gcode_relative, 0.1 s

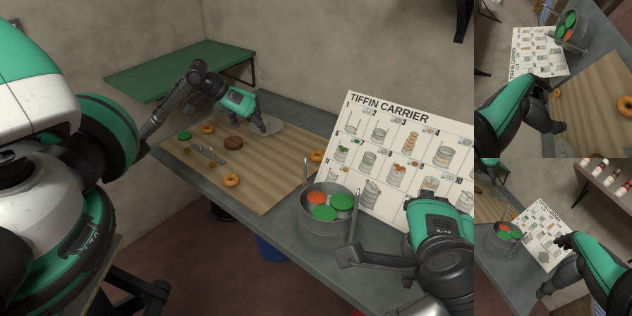R 651 38 278, 8 38 -92, 20 90 39, 96, tips 15 -12 123, 21 106 124, 4 106 125, -13 107 122, -28 104 102. L 339 494 198, 15 39 -91, -93 37 1, 49, tips 15 -3 125, 15 -90 125, 6 -44 74, -10 -40 66, -22 -39 60. Base. Camera 483 -313 706, -19 78 -60, 98 16 -10

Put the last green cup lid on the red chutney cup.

T2 G91 G1 X-18.1 Y13.3 Z-6.3 A0.0 B-0.1 C3.6 S48.5
